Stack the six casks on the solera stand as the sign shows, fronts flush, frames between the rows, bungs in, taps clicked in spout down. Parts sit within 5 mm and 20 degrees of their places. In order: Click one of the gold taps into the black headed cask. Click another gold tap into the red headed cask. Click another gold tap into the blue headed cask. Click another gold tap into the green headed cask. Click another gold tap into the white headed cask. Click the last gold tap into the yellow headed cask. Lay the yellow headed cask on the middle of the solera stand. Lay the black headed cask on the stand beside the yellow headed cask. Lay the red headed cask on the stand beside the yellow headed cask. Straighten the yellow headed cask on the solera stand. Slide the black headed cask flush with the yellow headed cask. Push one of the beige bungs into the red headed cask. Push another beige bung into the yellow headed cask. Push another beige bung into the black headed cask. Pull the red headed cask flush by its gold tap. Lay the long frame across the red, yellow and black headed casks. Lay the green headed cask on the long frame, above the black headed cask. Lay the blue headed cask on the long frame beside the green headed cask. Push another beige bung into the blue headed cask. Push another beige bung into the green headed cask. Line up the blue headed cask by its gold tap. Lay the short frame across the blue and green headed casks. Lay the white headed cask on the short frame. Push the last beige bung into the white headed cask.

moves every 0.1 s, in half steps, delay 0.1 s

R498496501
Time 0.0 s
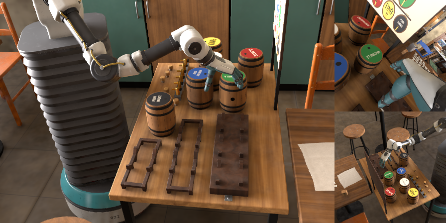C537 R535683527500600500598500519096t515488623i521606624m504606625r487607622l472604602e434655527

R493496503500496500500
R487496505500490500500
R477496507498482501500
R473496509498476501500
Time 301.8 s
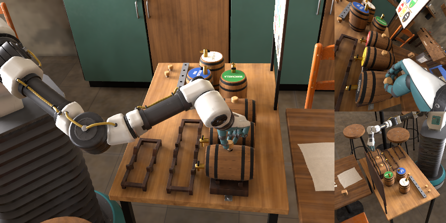C537 R532687455500600500563500578016t515530624i524560626m506562625r490543556l478542551e439647431

R496504502
R496504500
hold
hold
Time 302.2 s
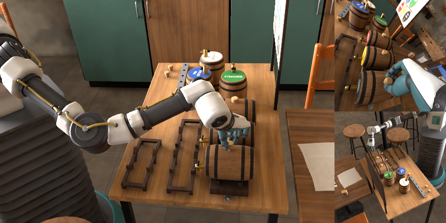C537 R532687455500600500563500578016t515530624i524560626m506562625r490543556l478542551e439647431

hold
R496506502
R496508502t502512497i499493497m500495498
R496504502t501504499i500497499m500498499
R496500502t500499500i500501500m500501500
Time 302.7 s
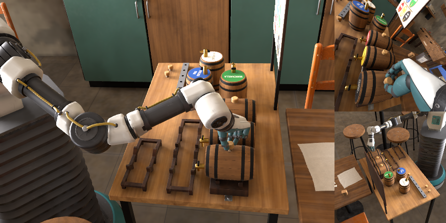C537 R532688455501600500563500578016t515530624i524560626m506562625r490543556l478542551e439648431

R496498502t500497500i499504500m500503500
Rt500495500i500507500m500505500
Rt500495500i499509500m500506500r500499502l500499501
Rt500498500i500506500m500504501r500498506l501498505
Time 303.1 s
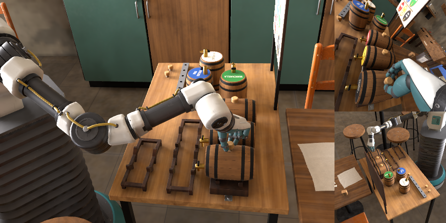C537 R532688455500600500563500578023t515526624i524564626m506565625r490543556l478542551e439648431

Rt500501500i500502500r500498504l500498504
R496492500r500498507l501498506
R497474499i500499500
R497458497r500499505l501499504
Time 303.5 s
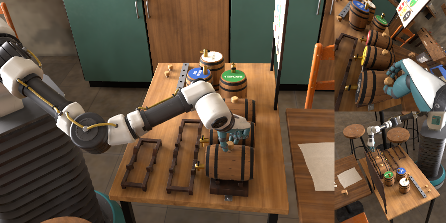C537 R532688454500600500563500578029t515525624i524569626m506569626r490540562l479539556e439647431

R497462497l500500502
hold
R496494502
Rt500505500i500494500m500494500
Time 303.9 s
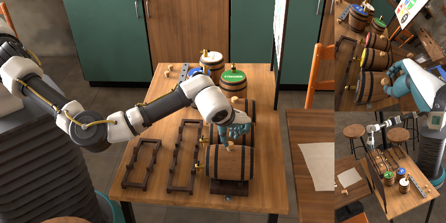C537 R532682454500600500563500578028t515525624i524569626m506569626r490540566l479539559e439645430

hold
Rt500505500i500493499m500494499
Rt500504500i500493499m500494499
Rt500504500i500494500m500494500
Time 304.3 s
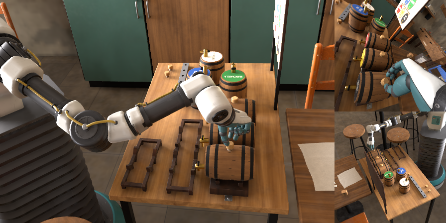C537 R532682454500600500563500578018t515530624i524563626m506563626r490540566l479539559e439645430

Rt500504500m500495500
Rt500504500i500495500m500495500
Rt500504500i500494500m500495500
Rt500505500i500494500m500495500
